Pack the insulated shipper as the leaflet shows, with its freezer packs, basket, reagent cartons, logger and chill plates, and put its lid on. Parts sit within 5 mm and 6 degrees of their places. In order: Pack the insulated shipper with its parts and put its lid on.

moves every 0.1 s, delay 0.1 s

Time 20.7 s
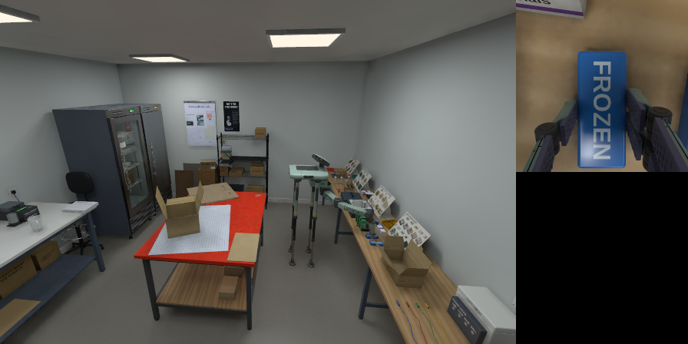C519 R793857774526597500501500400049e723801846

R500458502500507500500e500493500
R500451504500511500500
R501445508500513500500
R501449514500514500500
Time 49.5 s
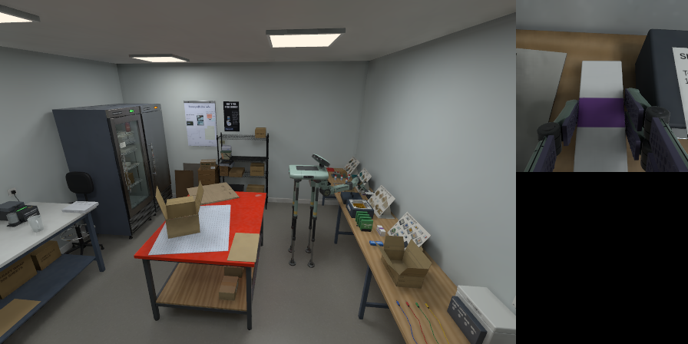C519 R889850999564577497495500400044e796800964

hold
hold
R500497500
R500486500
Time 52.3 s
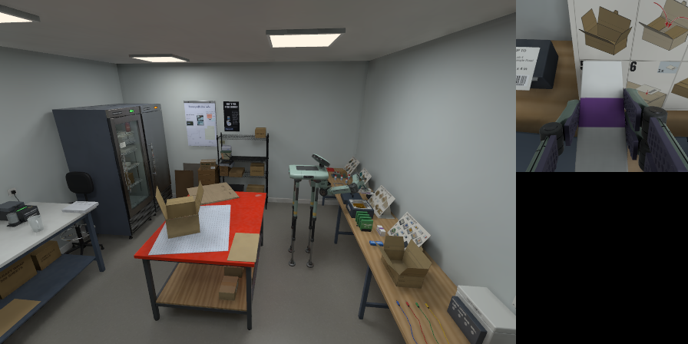C519 R851810962563577494491500400043e777773884

B498496500
B495490500
R499499499500500499500 B491482500
B487475500
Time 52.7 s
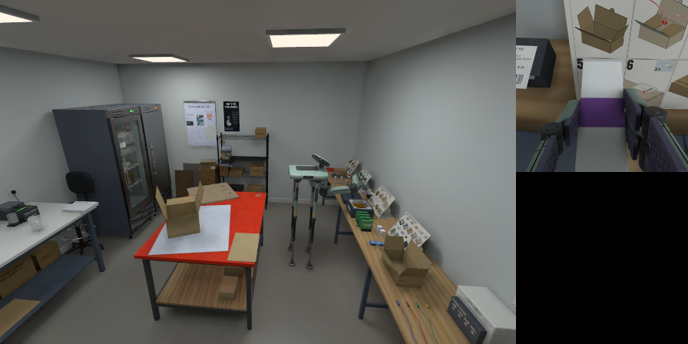C519 R849810959563577494491499400043e774773880

B484469500
R500499499 B482466500
B481463500
B480462500
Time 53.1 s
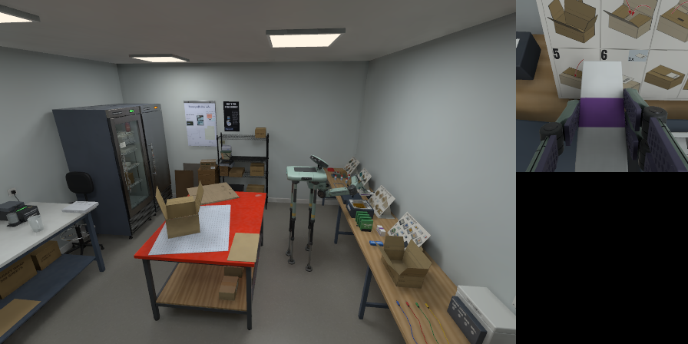C519 R840810945564577494491500400043e765773866

B480461500
B481462500
B482465500
B483469500
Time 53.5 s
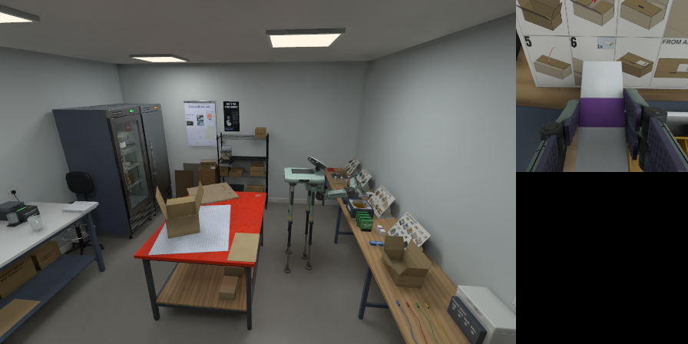C519 R830810929564577494491500400043e756773850

B486474500
B490480500
B494487500
hold
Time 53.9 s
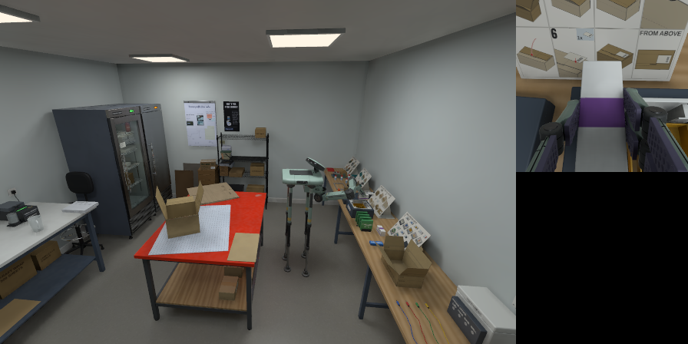C519 R825810920564577494491500400043e750773841

hold
hold
hold
hold
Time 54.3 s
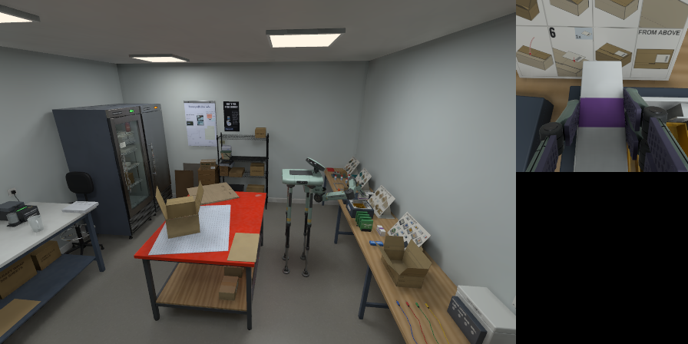C519 R825810920564577494491500400043e750773842

hold
hold
R494501488
R487502475
R480504464
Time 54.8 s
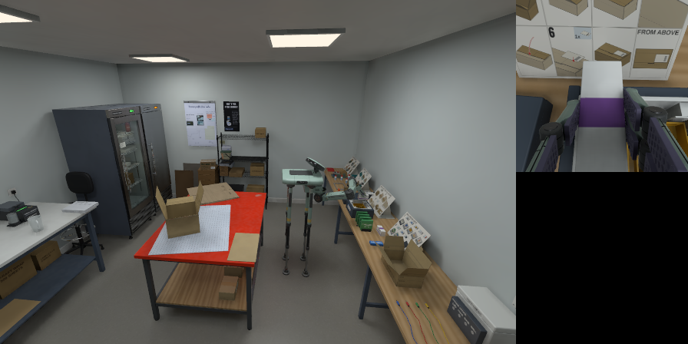C519 R823810917564577494491499400043e747774837

R477505457500501500500
R476505455
R477505457
R481504465499501501500
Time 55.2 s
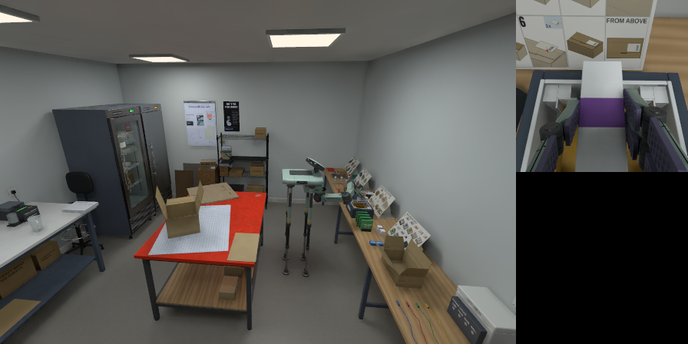C519 R813812899564576494490500400043e731779821

R486503475
R493502487
hold
hold
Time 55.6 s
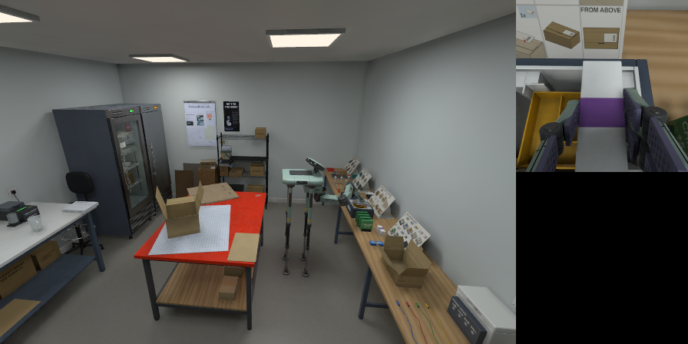C519 R808814889564577493489499401043e724780817

R500499500
R499501500
R499509501
R500518502501500501500
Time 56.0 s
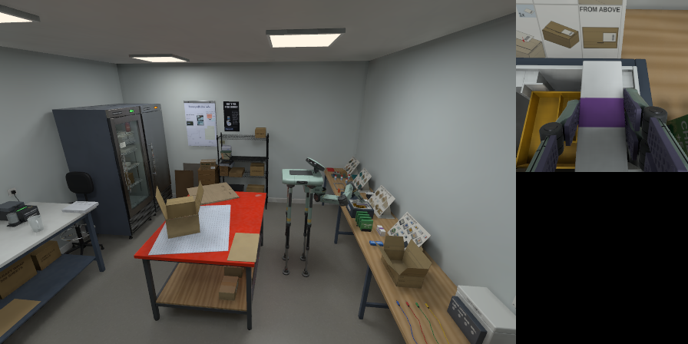C519 R808814889563577493489499401043e724781817

R500523502
R500524500
R500520500
R500515500
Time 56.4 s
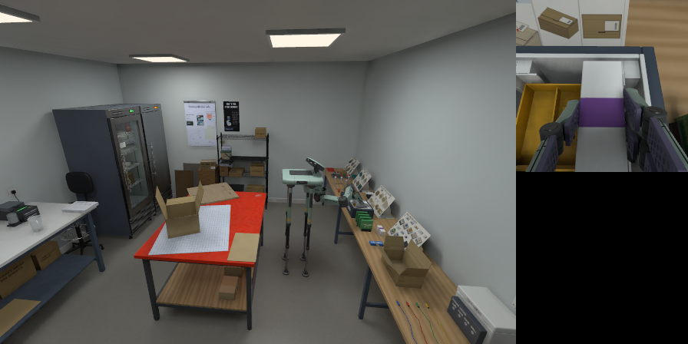C519 R808824890563578493489500401043e725786816

R499511499
R499510498
R500511499
R500514500
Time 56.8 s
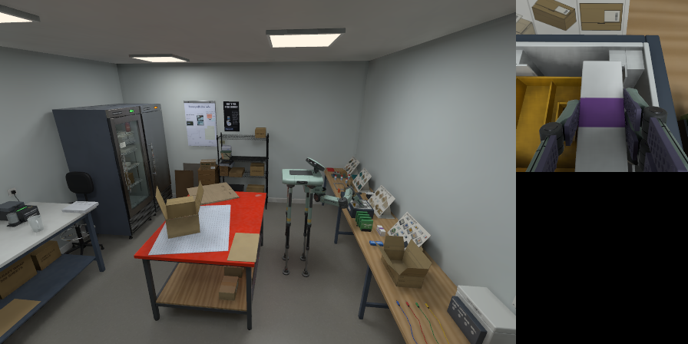C519 R808829889563577493489500401043e725788815

R500513501
R500509501
R500505500
hold
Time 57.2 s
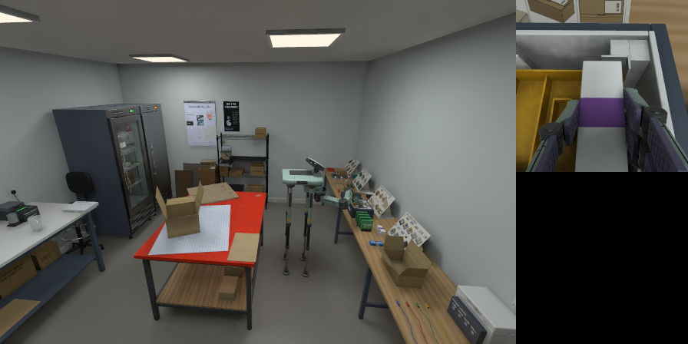C519 R809834890563578493489500401043e726790815

hold
hold
R500500500500500500510
hold
hold
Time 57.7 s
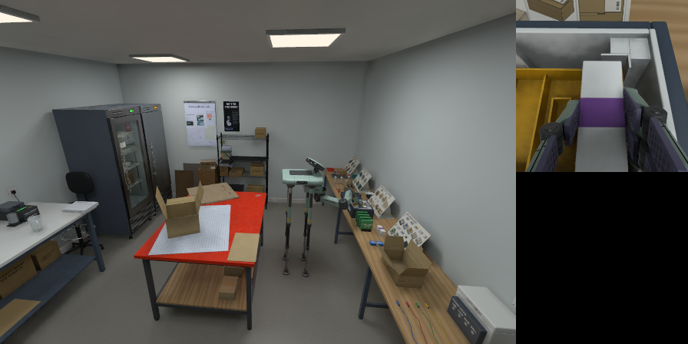C519 R809835890563578493489500401046e726790815

hold
R499492500
R499480500
R501468495500504500518
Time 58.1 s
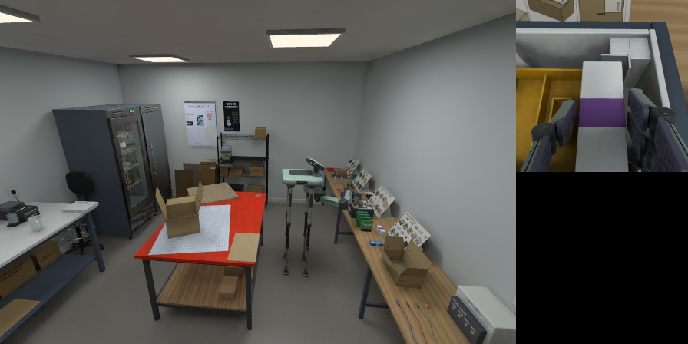C519 R808832890563578493489500401054e725788815

R503459487500510500500
R505462476500515500500
R507476465500517500500
R508488458500518500500
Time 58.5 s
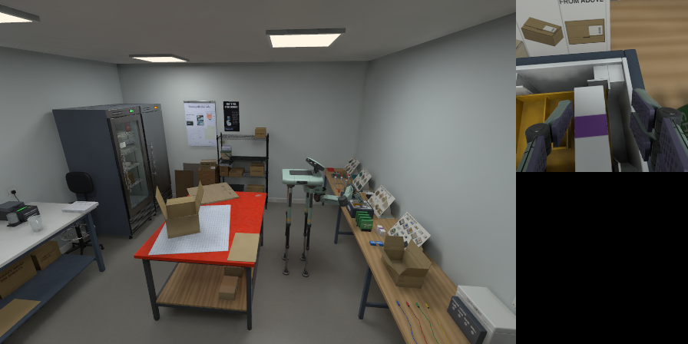C519 R810817882561578483474500404069e724780816

R508495457499519500500
R508499458499519500500
R508502460500518499500
R507504461500518499500
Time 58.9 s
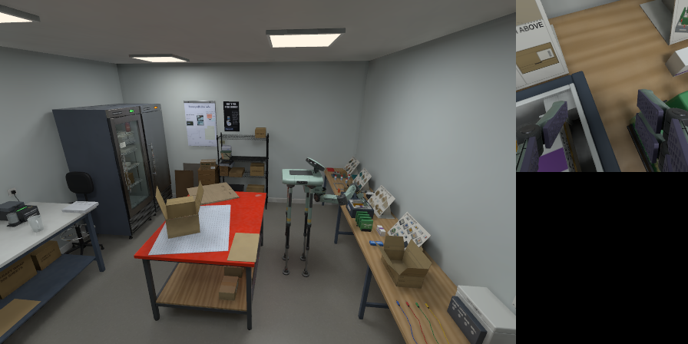C519 R814815863554578467448500415071e721778816

R506505462499518500500
R506504463499519500500
R507504464500519500500
R507504463500518500500
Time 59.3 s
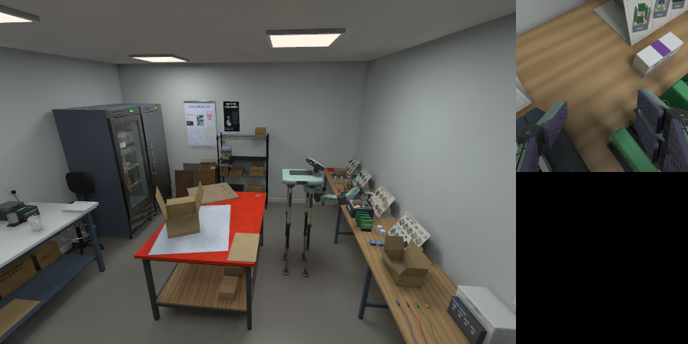C519 R816817847543578453426500432071e722777817

R506505464499518499500
R506505464499518499500
R507504463500518500500
R507504462500518500500
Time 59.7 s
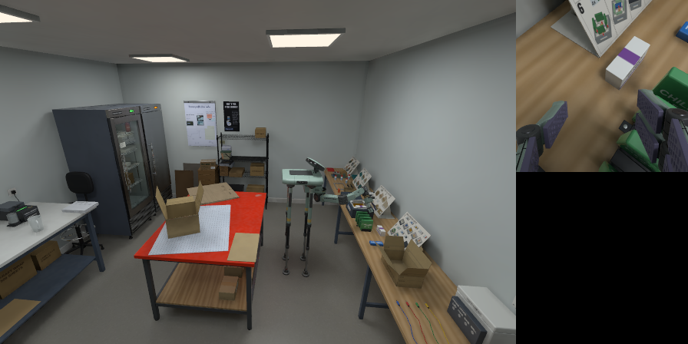C519 R819819831528577443411500455071e726778818

R506505462499518500500
R507505462499518499500
R507506460500518499500
R507509458500518500500
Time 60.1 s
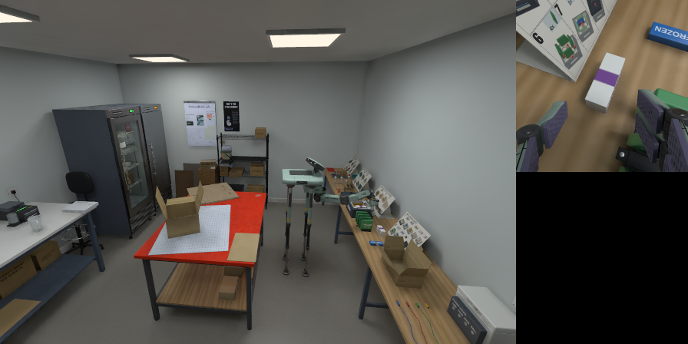C519 R823821814512577438402500481071e731780821

R508512457499517500500
R507517463499515499500
R505522474500513499500
R503518487499508500500
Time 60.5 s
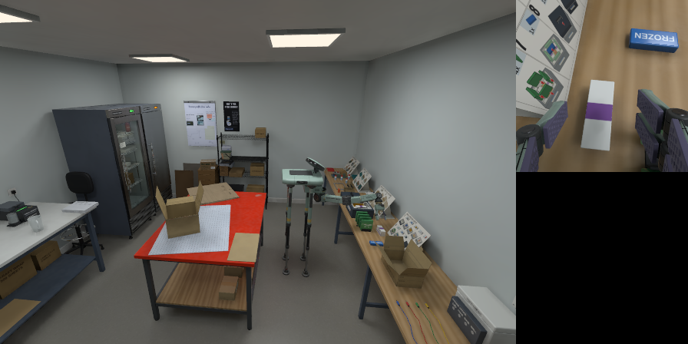C519 R825827797496578437400500507071e739786825

R501509496
hold
hold
hold
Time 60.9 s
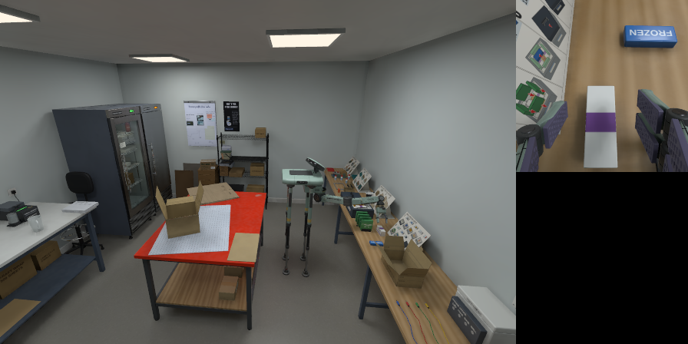C519 R826831795493577436401500512071e740787825

R501500500
R501502500
R501516500
R502530500
R502535500
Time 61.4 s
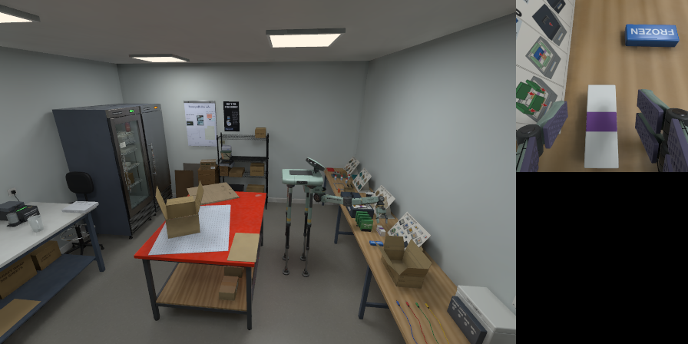C519 R826836795493577437401500511071e741790825

R501532500
R500526500
R500518500
R500509500
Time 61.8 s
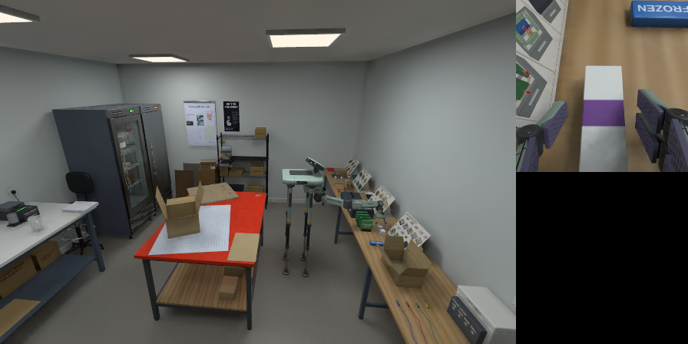C519 R827848795493577436401500511072e741796824

hold
hold
R500500500501500500500
hold
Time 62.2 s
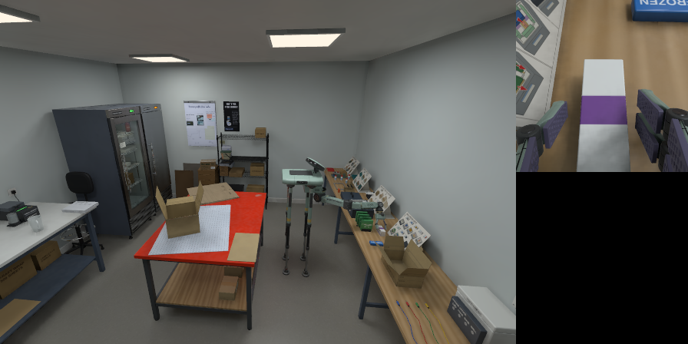C519 R827850795493577437401500511071e741796824

R500500500500500500462
hold
hold
hold
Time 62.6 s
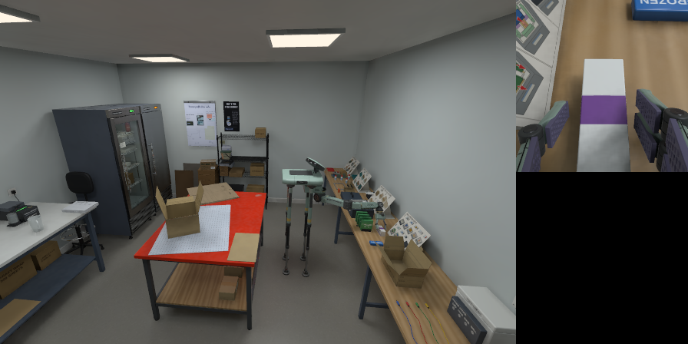C519 R827850795493577437401500511062e741796824

hold
hold
hold
hold
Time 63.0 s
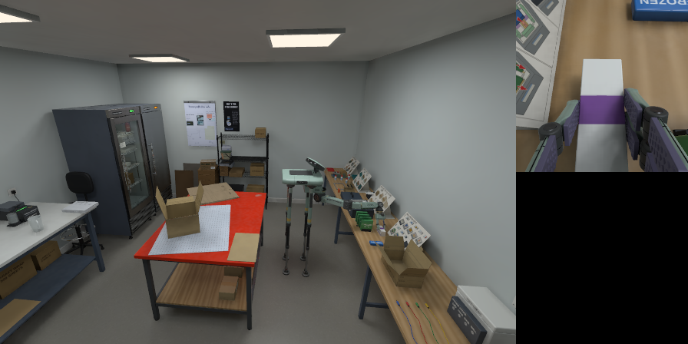C519 R827850795493577437401500511044e741796824

hold
hold
R500498500
R500484501500498500500
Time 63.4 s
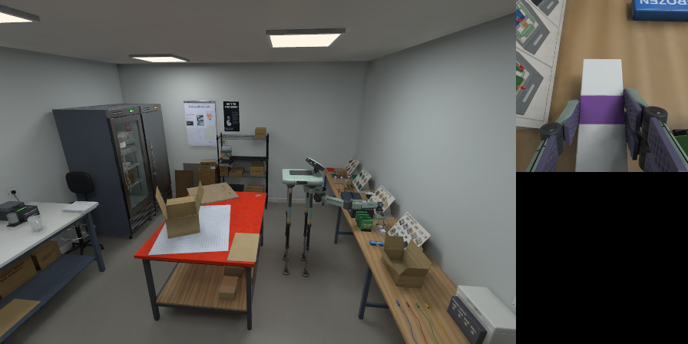C519 R827850795493577437401500511043e741796824

R500468503500495500500
R501455509500491499500
R502450516500488500500
R503449521500485500500
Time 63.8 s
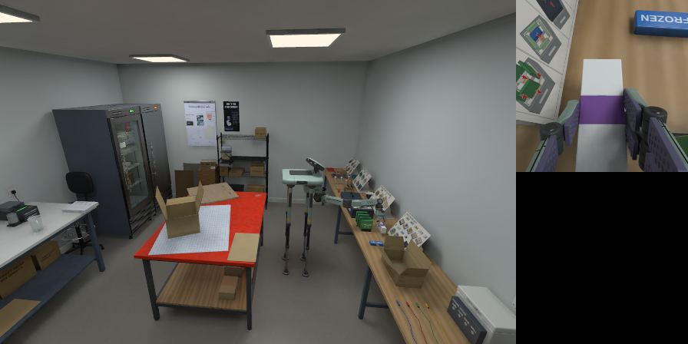C519 R827835798500577436400501501043e737786823

R503452525500484500500
R502454532500483500500
R500460537500483501500e490482500
R499467543500482500500
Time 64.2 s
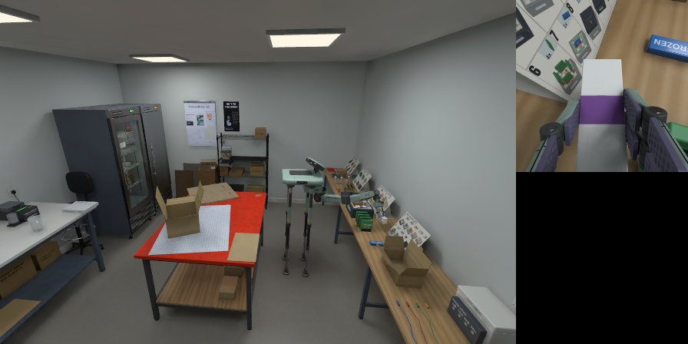C519 R828814810516577438403501476043e731776822

R497476548500482500500
R494485551500482500500
R493492554500481501500
R493499553500481501500
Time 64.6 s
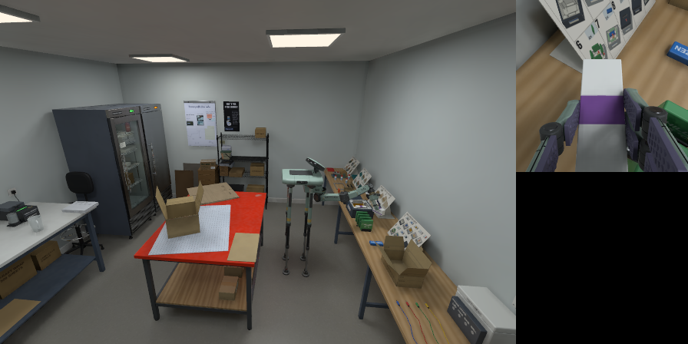C519 R826805831532577445413501450043e727772822

R492504554500481500500
R491507554501481500500
R491507553501481500500
R491507555501481501500
